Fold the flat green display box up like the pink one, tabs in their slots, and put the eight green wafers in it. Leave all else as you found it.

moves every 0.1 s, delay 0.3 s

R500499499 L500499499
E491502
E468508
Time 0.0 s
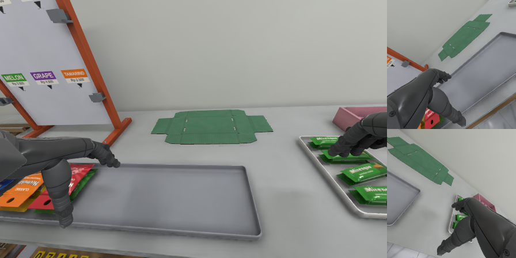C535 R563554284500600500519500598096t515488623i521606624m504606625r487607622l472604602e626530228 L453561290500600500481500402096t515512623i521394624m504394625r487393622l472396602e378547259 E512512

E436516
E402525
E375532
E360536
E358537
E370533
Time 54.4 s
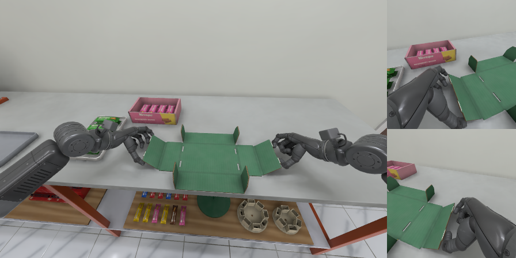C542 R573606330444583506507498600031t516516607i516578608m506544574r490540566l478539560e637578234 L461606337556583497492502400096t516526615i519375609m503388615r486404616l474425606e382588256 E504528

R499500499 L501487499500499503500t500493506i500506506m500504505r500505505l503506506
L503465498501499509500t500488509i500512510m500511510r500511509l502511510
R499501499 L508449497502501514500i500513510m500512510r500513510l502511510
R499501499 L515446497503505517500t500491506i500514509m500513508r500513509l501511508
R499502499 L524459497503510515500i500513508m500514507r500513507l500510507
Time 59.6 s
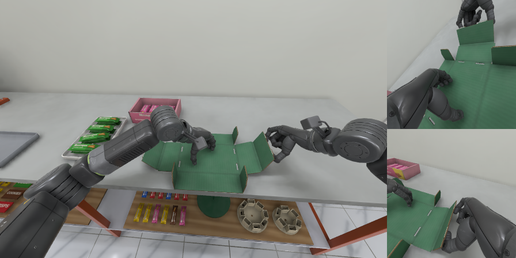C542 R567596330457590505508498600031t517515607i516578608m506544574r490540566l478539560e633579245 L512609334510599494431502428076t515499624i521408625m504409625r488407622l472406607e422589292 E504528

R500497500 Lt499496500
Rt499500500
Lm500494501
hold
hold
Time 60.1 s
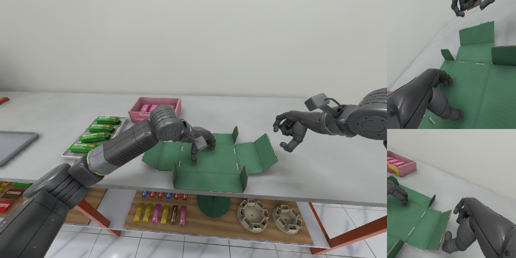C542 R569586329467594504507498600031t516515607i516578608m506544574r490540566l478539560e632574250 L512609334510599495431503428076t515499624i521408625m504408626r488407622l472406607e422589291 E504528

R499501502
Lt499496501
Lm500493500
hold
R499499501
Lm499494500
R497499503500497498500t501505499i501495500
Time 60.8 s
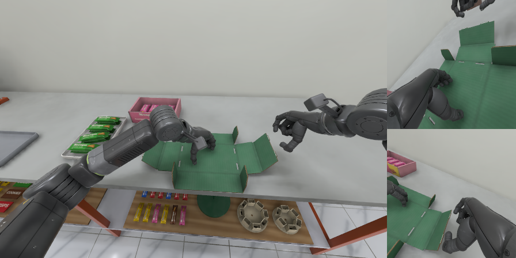C542 R569586330467594504507498600031t516515607i516578608m506544574r490540566l478539560e632574250 L512609334510599494431503428076t515499624i521408625m504407625r488407622l472406607e422589291 E504528

R494499508501490496500t501511499i501490500
R490499513502484494500t501512499i501488500 Lm500494501
R488499515502481494500t500503499i500497499r500500499
R487499514502480494500t500495500i500499500r500501500
R488498514502481494500t500497500i500498500r500501500
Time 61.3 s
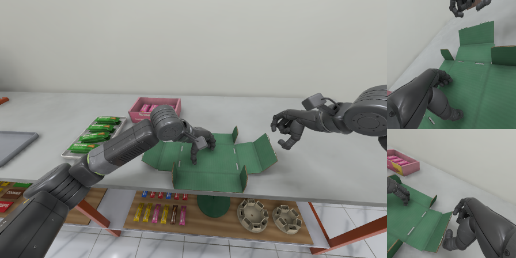C542 R567586332471596502496497600018t517524606i517570608m506544574r490540566l478539560e630574254 L512609334510599494431502428076t515499624i521408625m504407625r488407622l472406607e422589292 E504528

R488498514503481494500t500500501r500500501
R488498514503481494500
R488499513503480494500t501504500
R488499513502481493500i500497499r500500499 Lm500495501
R488499514502481493500t501509497i502491497m500500498r500500497l500500498
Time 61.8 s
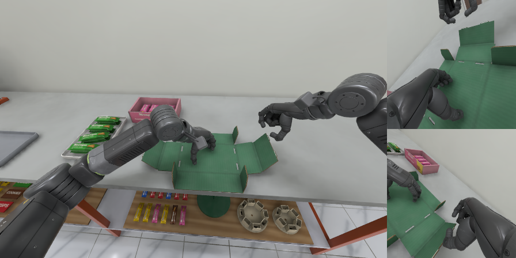C542 R562586339481598498464495593017t516523607i517567608m506544574r490540566l479539560e624574263 L512609334510599494431502428076t515499624i521408625m504407625r488407622l472406607e422589292 E504528

R488499514503481494500t500503500i500500501m500500501r500500499l501500500
R488499514503481494500t500504499i500497499m500500499r500500499l500500499
R488500514503481494500t500498501i499505501m500500501r500500501l500500501
R488501514504481495500r500500501
R488503514504481495500m500500501 Lm500495502
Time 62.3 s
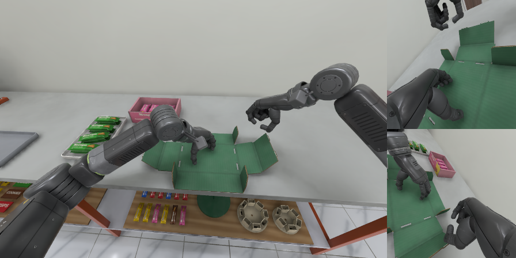C542 R557586345492600497435497576009t517530606i518563607m506543574r490540565l479539559e616573272 L512609334510599494431502428076t515499624i521408625m504407625r488407622l472406607e422589291 E504528

R488504515505481495500 Lt499496500
R487506516505481496500
R487508516506480496500
R488509516506480497500 Lm499494501
R488512516506481497500
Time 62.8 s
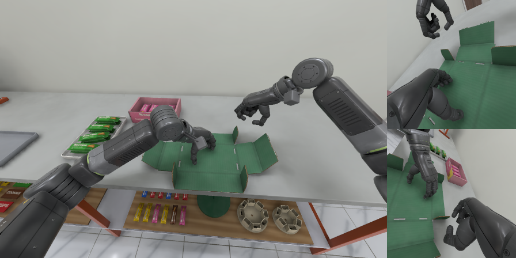C542 R551587352500600503414499552012t517528606i518566607m506543574r490540566l478539559e607572280 L512609334510599494431503428076t515499624i521408625m504408626r488407622l472406607e422589291 E504528

R488517516506482497500
R490519513505485498500 Lt499495501
R495516507
R499510502
hold
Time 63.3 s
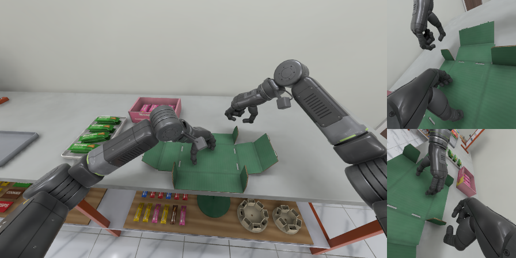C542 R546594360503599513403500523012t517528606i518566607m506543574r490540566l478539559e597572286 L512609334511599494431503428076t515499624i521408625m504408626r488407622l472406607e422589291 E504528

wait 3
Lm499494500
hold
hold
R500510499t500505500i500496500e502502498
R500520499e503507496
R500525500i500496500
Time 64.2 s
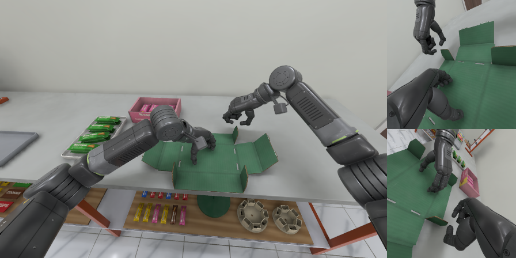C542 R545597361502599514402499521012t517528606i518566607m506543574r490540566l478539559e596573286 L512609334510599494430502428076t515499624i521408625m504407625r488407622l472406607e422589291 E504528

R500522500i500495500 Lt499495500
R498515501 Lm500495501
R495509500t500501500i501495500
R494505500t500502500i501495500
R495504500t500503500i501495500
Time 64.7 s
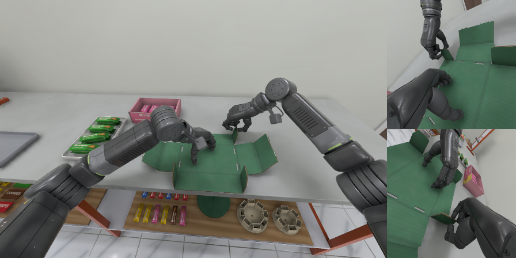C542 R545607361502599514402499521004t517533606i518560608m506543574r490540566l478539559e597578284 L512609334510599494430502428076t515499624i521408625m504407625r488407622l472406607e422589291 E504528

R497503500t500498500i500495500
R497502500i500495500
R498502500501499499500t500501499i500499499 Lt498495501
R499500499503499499500t501507497i501496496m500500498r500500498l501500498
R500496497510500498500t502513494i502492493m500500497r500500497
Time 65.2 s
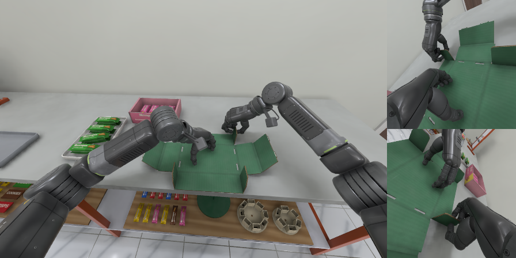C542 R543608361502599514402499521001t517533606i519553608m506544574r490540566l478539559e596579285 L512610334510599494431503428076t515499624i521408625m504407625r488407622l472406607e422589291 E504528

R499493494516500497500t502515492i502489493l501501497
R498491491521500496500i502492495m500500497r500500497l501500497
R498492490521500495500t502516492i502490495m500500497r500500497
R499493490521500495500m500500497l500500498
R499493490521500496500m500500497r500500497l500500498 Lm499495502
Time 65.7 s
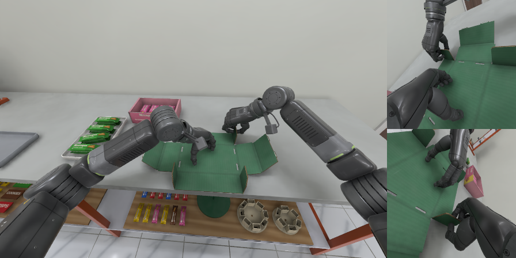C542 R543606360506595532402500520000t518535606i520550605m506545572r490540563l479540556e602581280 L512609334510599494431503428076t515499624i521408625m504408625r488407622l472406607e422589291 E504528

R499494488522500496500i502489493m500500497l500500498
R498495488522500496500m500500497r500501497l500501498
R498496488522500495500
R498497488520500495500 Lt498494501
R499498491514500497500i502489492m500500497r499501498l500501498 Lm499495501
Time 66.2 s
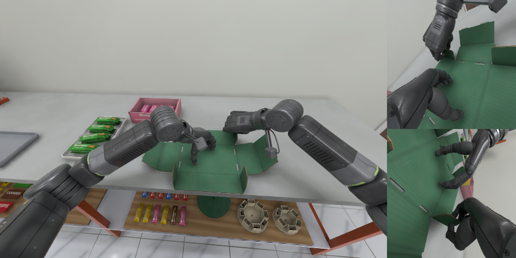C542 R543603357513577563402500520000t517536606i520550606m506546569r490540559l479540553e612586271 L512609334510599494431503428076t515499624i521408625m504408626r488407622l472406607e422589291 E504528

hold
hold
Rm500500497r500502499 Lt499494500m500495500
hold
R500501499499501500500t501508496i501494496m500500499r500501500
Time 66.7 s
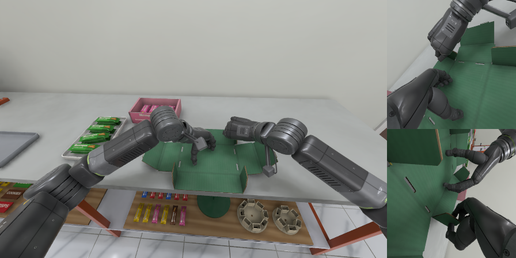C542 R543601355515563576402500520000t517536607i520550606m506547566r490543556l478541551e615590266 L512609334510599494431503428076t515499625i521408625m504407625r488407622l472406607e422589291 E504528

R500501500497501501500t500501500i500499500m500499501r500499500
R501501501495501501500t500499500i500501500
R502500503493500501500t500498499i499502500
R500494494493500501500t500498499i499503500e503489504
R498483478495500501500t500498499i499503500
R497480462494500501500t500493500i499511501m500499503r500499502l501498502
R498485454491500502500t500492502i498513501m500498504r500499506l500498505
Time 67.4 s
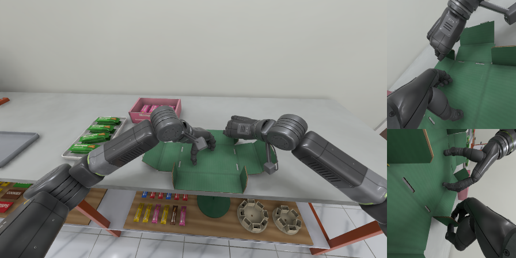C542 R543602355515568572402500521000t517533607i520551606m506547567r490542556l478541551e615589267 L512609334510599494431503428076t515499624i521408625m504407625r488407622l472406607e422589291 E504528

R498493451488500503500t500495501m500500503r500499505l500499504 Lm499496501
R499497450486500503500t500500499m500500502l500499503
R499499451485500503500m500500502r500501504l500501503
R499499450484500503500t500502499m500499501
R499500451485500503500m500499501l500501503
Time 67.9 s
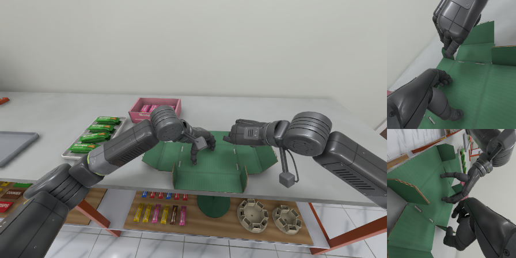C542 R542595335513577562402499521015t517526608i518565607m506545571r490540561l478539555e620584264 L512609334510599494431502428076t515499624i521408625m504407625r488407622l472406607e422589292 E504528

R499500451485500503500m500499501r500500502
R499502460487500502500
R499503475491500502500m500499501r500499501l501499501
R499503490m500499501r500499501 Lm500497501
Lt499495500
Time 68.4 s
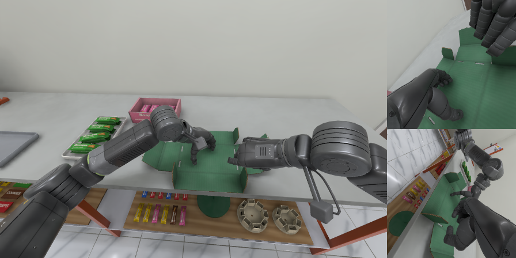C542 R542596309508591540402500521012t517528606i517566608m506544573r490541565l478540559e626580257 L512609334510599494430503428076t515498624i521408625m504407625r488407622l472406607e422589292 E504528

hold
hold
Lt499495501
hold
Lm500497501
R499500502 Lt500495501
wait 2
Lm500497501
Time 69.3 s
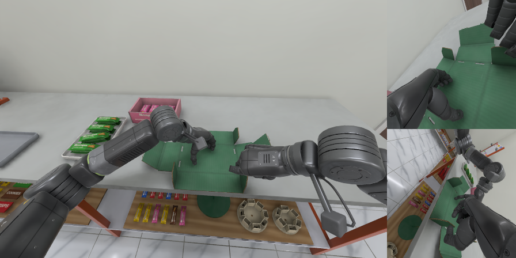C542 R542597306507593537402499521011t517528606i517566608m506543574r490540566l479539559e627580256 L512609334510599494431503428076t515499624i521408625m504407625r488407622l472406607e422589292 E504528

R500500500
R500506500t501505500i501495500
R499516501499500500500
R499523501t500504500
R499523501t500502500i500495500
R498518501i500495500
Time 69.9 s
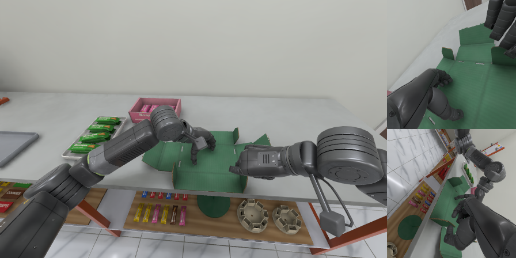C542 R542598306507593537402499521008t517530606i518564608m506543574r490540566l479539559e627581256 L512609334510599494431503428076t515499625i521408625m504407625r488407622l472406607e422589292 E504528

R496512501t500502500i500495500
R495508501t500503500i501495500
R494505501t500499500i501495500
R495504500i500495500 Lm499498501
R496504500t501503498i500499499
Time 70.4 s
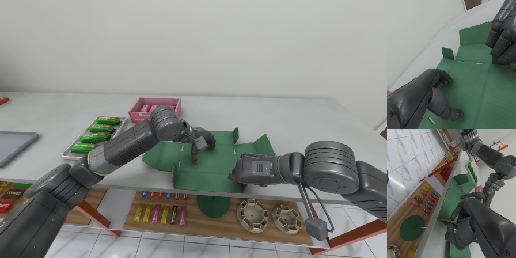C542 R541607306507593536402500521001t517533607i519556608m506543573r490540566l479539559e627585254 L512609334510599494431503428076t515499625i521408625m504407625r488407622l472406607e422589292 E504528

Rt501509496i501496496m500500498r500500499l500500498
R498503500498500500500t502514493i502492493m500500497r500500497
R499502502493500501500t502517490i502489492m500500497r500500497l501500497
R498499505486500503500t502516491i501493496m500500497r500500497
R498495508481501505500m500500497r500500497l501501498
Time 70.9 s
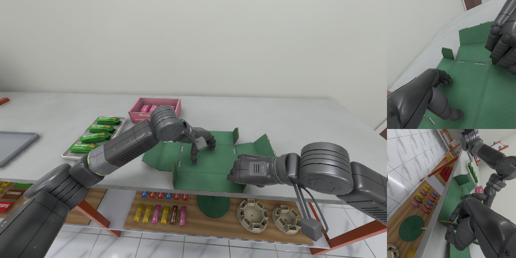C542 R540607307508593536402500520000t517533607i520549604m506544572r490541564l479539558e626586255 L512609334510599494430503428076t515499624i521408625m504408625r488407622l472406607e422589292 E504528

R498494510479501505500m500500497l500500498 Lm500498501
R499494511478500505500m500500497r500501497l500500498 Lm501498501
R499494512478500505500m500500497l500500498
R499495513478500506500m500500497r500501497l500501498
R499496513478501505500 Lt501495500
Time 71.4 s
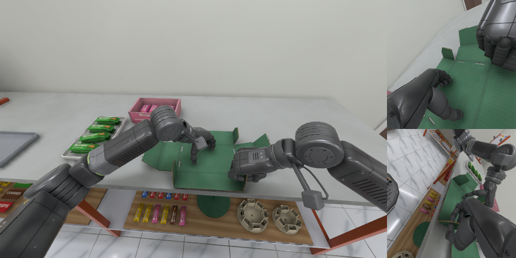C542 R540606308502600509402500520000t517534607i521548604m506546569r490541559l479539555e622584261 L512609334510599494431503428076t514499625i521408625m503407625r488407622l472406607e422589292 E504528

R499496513478501505500i501494496m500500497l500501498
R498497513478500505500r499501498
R498498514479500505500l500501499e483499517
R498499514479501505500l500501499e483499517
R498500512482501504500e486499513
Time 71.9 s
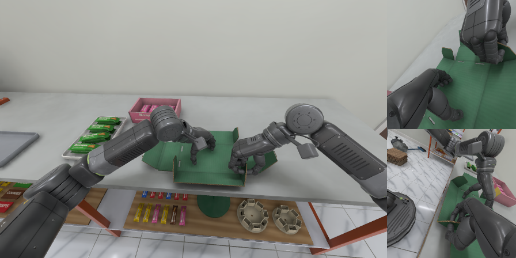C542 R540603311494596473402500520000t518534607i520548604m506548567r490542556l478541552e615585269 L512609334510599494431503428076t515499624i521408625m504407625r488407622l472406607e422589292 E504528

Re491501508
hold
hold
Lt501494501
R497501502501501500500t501509496i501496498m500499499
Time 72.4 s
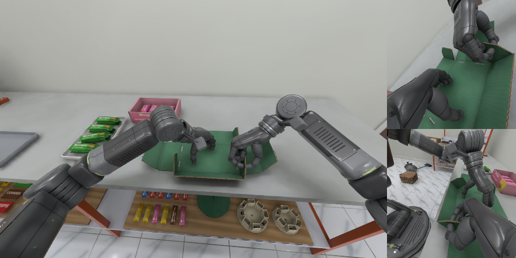C542 R540603314490587452402500520000t518534607i520548604m506548567r489543555l478542551e610584274 L512609334510599494431503428076t515499624i521408625m504408625r488407622l472406607e422589292 E504528

R497501500504501500500t500501500i500499500m500500499
R498500498508502499500t500499500i500501500m500500499
R499499495512503499500t500498500i500502500m500499500
R501497492513506499500t499498499i499503500m500499500
R502495489510508499500t499498499i499503500 Lt500494501
R501493487506510500500t498493499i498512502m500498502r500499502l500499501
R500493485504510500500t499490500i498517503r500498506l501498505
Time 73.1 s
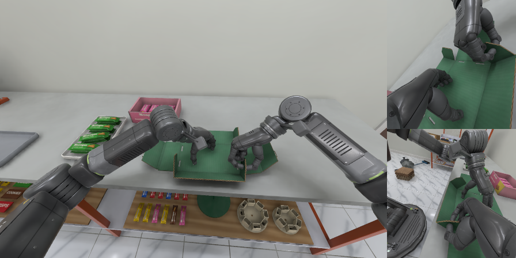C542 R540603312491592463403499522003t519531608i520549604m506548567r489543555l478542551e614584270 L512609334510599494431503428076t515499624i521408625m505407625r488407622l472406607e422589291 E504528

R499494482504512500500t497486502i497519503m500497505r500499505l501499504 Lt500494501m499499501
R497493475505516500500t498490503i497518501r500500505l501498504
R491496473505520501500t499493501i498512500m500498504r500499505l501499504
R482501478505521502500t499499499l501499504 Lt500494501
R474508488505521503500
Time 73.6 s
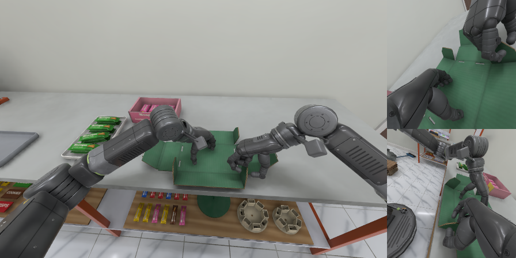C542 R540600306486596475408496539023t516519608i517569607m506545571r490541560l478540555e623583260 L512609334510599494430503428076t515499624i521408625m504408625r488407622l472406607e422589291 E504528

R469513497505521503500t500501498r500500502
R469518503505521502500t501500499
R473522506505521502500
R481524508505521502500
R489522510505520502500
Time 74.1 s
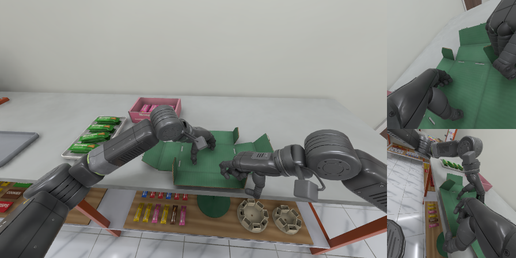C542 R530603299477597491427489567030t515516607i516578607m506544574r490540565l479539559e624586256 L512609334510599494430503428076t515499625i521408625m504408625r488407622l472406607e422589292 E504528

R495516512504518502500 Lt500494500
R499508514503515501500
R501503517501510500500
R502500520499505499500
R502495520498502499500
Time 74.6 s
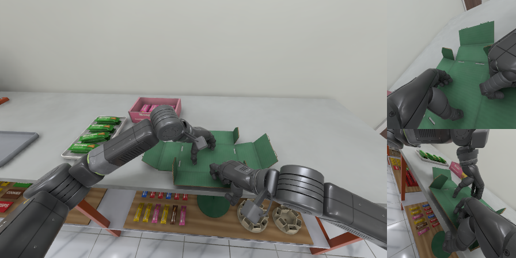C542 R523612304473596506452481586030t516516607i516578607m506544574r490540566l479539559e618596257 L512609334510599494430503428076t515499625i521408625m504407625r488407622l472406607e422589292 E504528

R501487516497500498500
R500482513497500498500
R501480515498500499500e496485515
R501483517
R501484519t499502499
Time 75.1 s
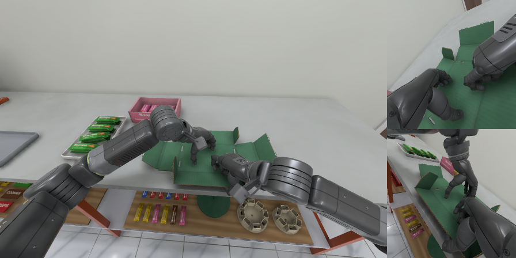C542 R523611311474596506458484589031t517515607i516578607m506544574r490540566l479539559e616595261 L512609334510599494430503428076t515499624i521408625m504407625r488407622l472406607e422589292 E504528

R502488519497498499500
R503493518491495498500t498503498
R503498513487493498500
R503501508487493498500
R503504503489494497500t497502498 Lt500495501
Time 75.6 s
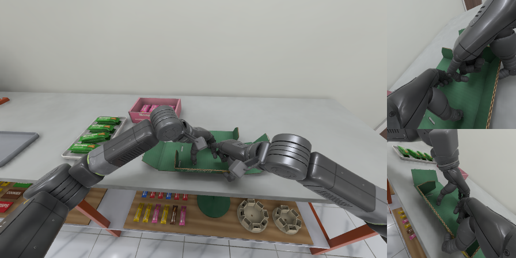C542 R524604319476597501457488589032t517514608i516578607m506544574r490540566l479539559e613589268 L512609334510599494430503428076t515498624i521408625m504407625r488407622l472406607e422589292 E504528

R503505502490495496500
R503507501488495496500 Lm500501500
R503510502486494495500
R504512501484494494500t497501499
R504512500483493493500 Lt500496501
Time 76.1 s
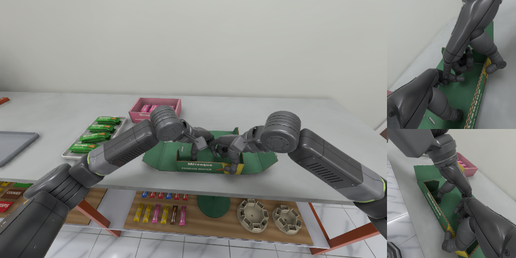C542 R525605320480596482449505586030t517516607i516578607m506544574r490540566l479539559e611587272 L512609334510599494431503428075t515498624i521408625m504407625r488407622l472406607e422589292 E504528

R504512499483493492500t497500499
R504512497484494492500
R504512497487495494500t496500499 Lt500496500m501502501
R503510499491497497500t496500499
Lt500497500
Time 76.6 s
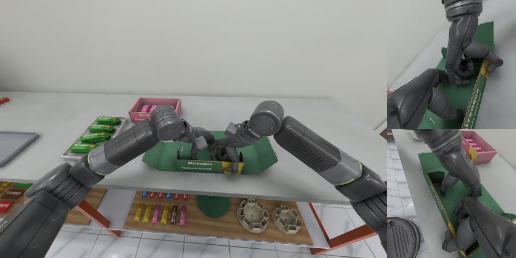C542 R527609319495589455443534575029t517517607i516578607m506544574r490540566l479539559e602584280 L512609334510599493431502428075t515498625i521408625m504407625r488407622l472406607e422589292 E504528

Rt495500499
Lt499498500m500503501
Ri500500501 L499512499t499499500i500498500m500502501r500499500l500499500
Rt495500499 L495500499t499506500i500493500m501496501r500493500l500494497
Rt494500499 L490485500499499500500t500511500i500488500m501489501r500491500l500492496
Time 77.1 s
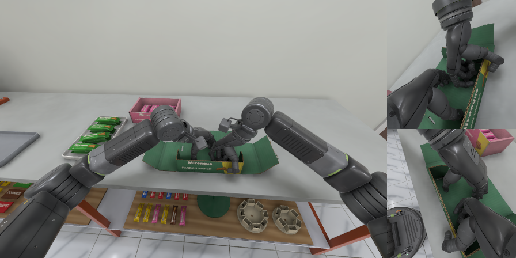C542 R528610318500585448443543570030t517516607i516578607m506544574r490540566l479539559e601583281 L512609334510599494431502428075t515498624i521408625m504406625r488407622l472406607e422589292 E504528

L489477503498496500500t500520495i500484496m500482498r500484497l499486492
L491474506498492501500t501518494i500484493m500483495r500485495l499484490
L493480507497490502500t500518490i500482489m499482489r500485493l499483487
Rt496501499 L494482508497490503500t498518489i500484489m499487489r500481488l498483485e504483507
L494486510496490502500t497516488i500485488m500488489
L496489512495490502500t500510492i500490491m500490492
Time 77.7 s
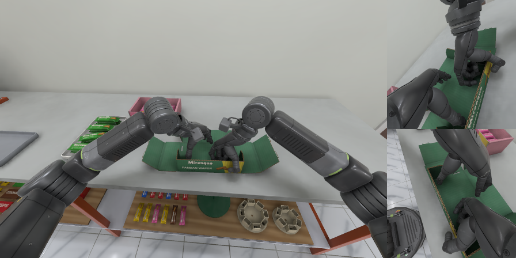C542 R528610318500585448443543570031t515515607i516578608m506544574r490540566l479539559e601583281 L508602335509599492436500424096t515517620i521391623m505387623r488389618l472392600e421584293 E504528

L497492513494489501500i500493494r500494495l499496496
Ri500501500 L498492514494489501500t502502497m500496497l499496496
Rt497501499 L497494513494489500500t501501498l499496495
L499496513494490500500r500499499
Rt497502499 L499498512494490500500
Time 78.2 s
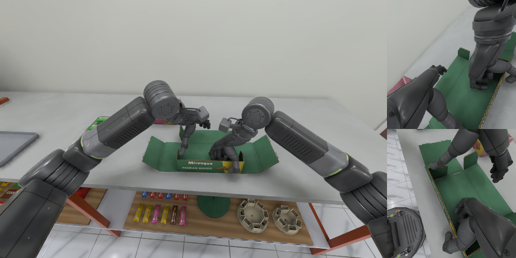C542 R528610318500585448443543570031t515515607i516578608m506544574r490540566l479539559e601583281 L505596340508599485450491414096t514535608i521371608m504371609r488371606l470378587e425579296 E504528

L499498513495489500500
L500500514494489500500
Rt497501499 L501501517494490500500
L501502519493491499500
L501503519494490499500
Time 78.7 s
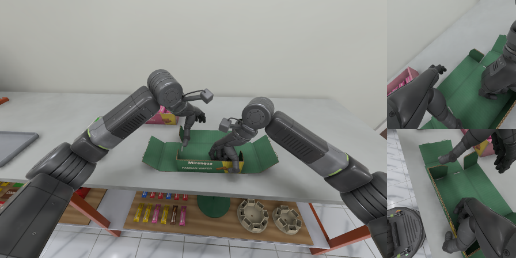C542 R528610318500585448443543570030t515516607i516578607m506544574r490540566l479539559e601583281 L505595346512597477466483408096t515536606i521370607m504370608r488369605l470376584e429576298 E504528

Rt498501499 L500507514494490499500
L500511508494490499500
L499514504493490499500
Rt497500500 L500515502493491499500
Ri500500501 L499516499494492499500
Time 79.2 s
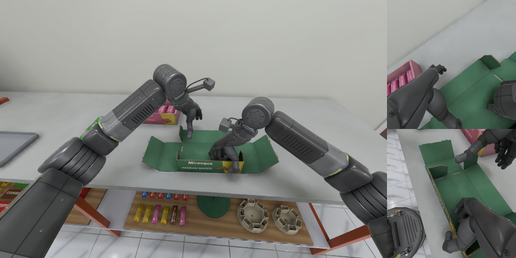C542 R528610318500585448443543570030t516516607i516578607m506544574r490540566l479539559e601583281 L505597354518593469481472406096t515536606i521370607m504370608r488369605l470376584e435575300 E504528

L498516495495493498500
R502507499498499500500 L498512488497495499500
L498505482
Ri499500500 L499492477e488501498
L500482473
